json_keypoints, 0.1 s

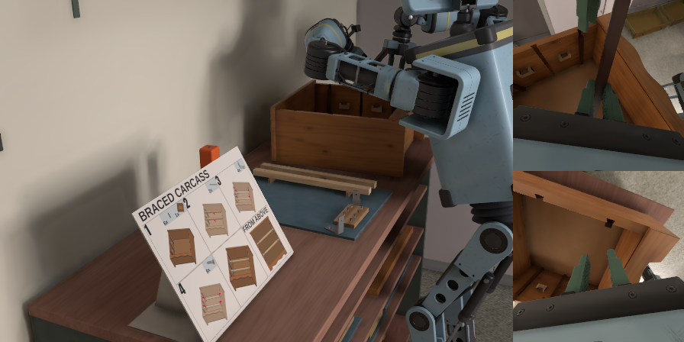R 441 -298 255, 8 15 -99, -69 -71 -16, 28. L 465 -138 289, -29 -64 -71, -91 41 0, 13. Base. Camera -617 1705 750, 61 -70 -36, -76 -65 -2
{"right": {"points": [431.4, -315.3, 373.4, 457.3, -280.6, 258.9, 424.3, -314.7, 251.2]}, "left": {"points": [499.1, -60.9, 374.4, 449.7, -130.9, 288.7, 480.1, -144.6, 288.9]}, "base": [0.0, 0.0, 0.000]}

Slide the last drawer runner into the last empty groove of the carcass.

{"right": {"points": [421.1, -317.5, 393.6, 445.2, -265.4, 285.5, 427.8, -308.0, 271.8]}, "left": {"points": [499.3, -61.1, 374.4, 455.7, -133.6, 288.7, 474.2, -142.0, 288.8]}, "base": [0.1, 0.0, 0.000]}
